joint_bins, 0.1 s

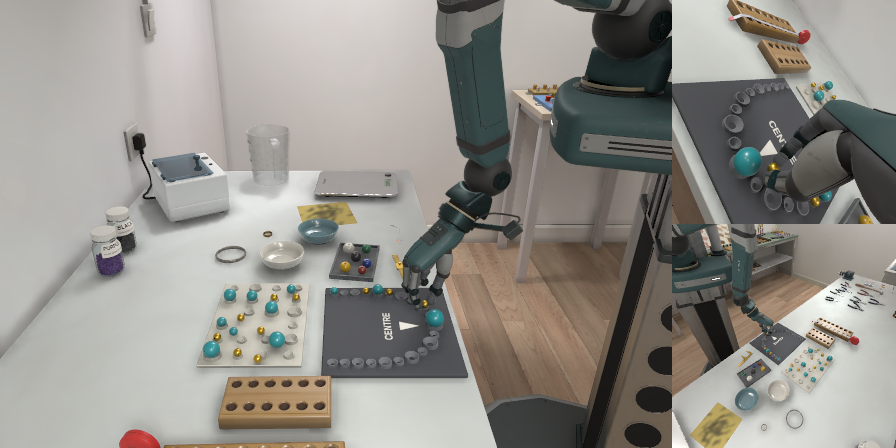R joints -45 61 135 -53 -1, 312 268 46, 1 -1 -100, 70 71 0, 2, tips 15 35 124, 16 59 125, 7 44 68. Torso joints 769. Camera 172 1036 570, 33 -83 -44, -93 -36 -1

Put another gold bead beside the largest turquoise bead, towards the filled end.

128 132 127 125 128 0 128 128 128 128 128 128 128 128 128 128
